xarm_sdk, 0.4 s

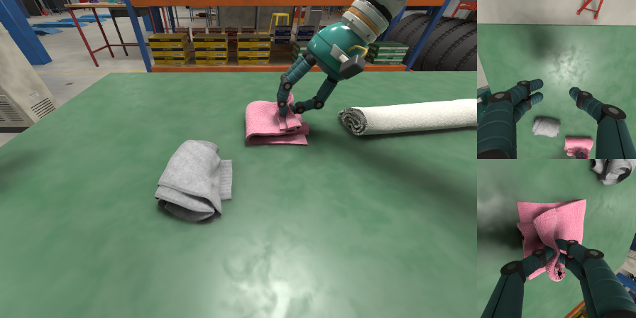R 532 -97 864, 7 52 -85, 1 85 52, 0, tips 0 -12 145, 12 5 147, -12 3 147. L 410 327 980, 0 -3 -100, 100 -3 0, 40, tips 0 29 145, 12 -28 146, -12 -29 146. Base. Head 0 43. Camera 191 0 1038, 73 0 -68, 0 -100 0
right.set_servo_cartesian([531.5, -97.4, 864.2, 148.5, 3.1, 177.7])
right.set_gripper_position(0)
right.move_thumb(0.0, -12.3, 145.0)
right.move_index(11.5, 4.8, 146.6)
right.move_middle(-11.5, 2.7, 146.7)
left.set_servo_cartesian([409.6, 327.1, 980.2, -179.8, 1.6, 88.4])
left.set_gripper_position(271)
left.move_thumb(0.0, 28.9, 145.3)
left.move_index(11.5, -28.4, 146.4)
left.move_middle(-11.5, -28.6, 146.3)
base.move(0.0, 0.0, 0.0)
head.move(0.0, 42.9)

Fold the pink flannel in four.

right.set_servo_cartesian([531.6, -103.3, 861.4, 161.3, 3.1, 178.4])
right.set_gripper_position(286)
right.move_thumb(0.0, -31.2, 145.8)
right.move_index(11.5, 30.8, 146.8)
right.move_middle(-11.5, 30.6, 146.7)
left.set_servo_cartesian([409.5, 327.5, 980.1, -179.8, 1.6, 88.4])
left.set_gripper_position(273)
left.move_thumb(0.0, 29.4, 145.2)
left.move_index(11.5, -28.5, 146.3)
left.move_middle(-11.5, -28.4, 146.3)
base.move(0.0, 0.1, 0.0)
